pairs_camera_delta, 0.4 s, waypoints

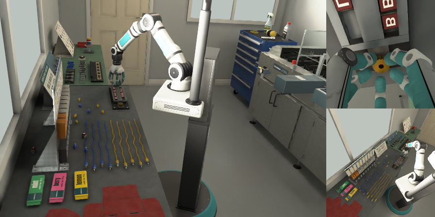R -345 -184 2295, -8 90 42, -61 -38 69, 30, tips 0 -23 147, 21 -7 147, 14 19 146, -13 18 146, -22 -7 147. Base. Camera 883, 8 -90 -42

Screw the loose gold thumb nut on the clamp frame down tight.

position x=-2 y=+11 z=+5 rotation rx=+0.2 ry=-1.8 rz=-0.9 grip=+1 thumb thumb_x=+0 thumb_y=+0 thumb_z=+0 index index_x=+0 index_y=+0 index_z=+0 middle middle_x=+0 middle_y=+0 middle_z=+0 ring ring_x=+0 ring_y=+0 ring_z=+0 little little_x=+0 little_y=+0 little_z=+0 | base forward=+0 left=+0 turn_left=+0.0
